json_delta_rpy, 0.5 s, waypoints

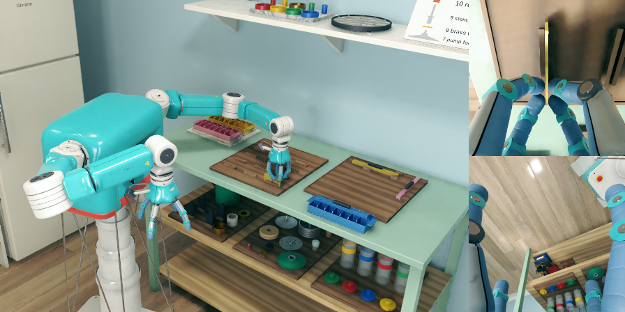R 391 -315 206, 0 0 -100, 0 100 0, 126, tips 0 -73 123, 72 0 123, 0 72 123, -72 0 123. L 533 333 46, 0 0 -100, -45 89 0, 9, tips 0 11 123, 12 0 123, 0 -11 123, -11 0 123. Base. Camera 989 -1382 1006, -31 84 -44, 93 36 2

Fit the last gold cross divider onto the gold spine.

{"right": {"position": {"x": -0.2, "y": 0.5, "z": 0.5}, "middle": {"middle_x": 0.0, "middle_y": -0.1, "middle_z": 0.0}, "ring": {"ring_x": 0.1, "ring_y": 0.0, "ring_z": 0.0}}, "left": {"position": {"x": -0.1, "y": -0.2, "z": -0.3}, "grip": 0.00, "thumb": {"thumb_x": 0.0, "thumb_y": -17.7, "thumb_z": -10.4}, "index": {"index_x": -24.8, "index_y": 0.0, "index_z": -16.1}, "middle": {"middle_x": 0.0, "middle_y": 25.3, "middle_z": -16.8}, "ring": {"ring_x": 25.6, "ring_y": 0.0, "ring_z": -16.8}}, "base": {"forward": -0.1, "left": 0.0, "turn_left": 0.0}}
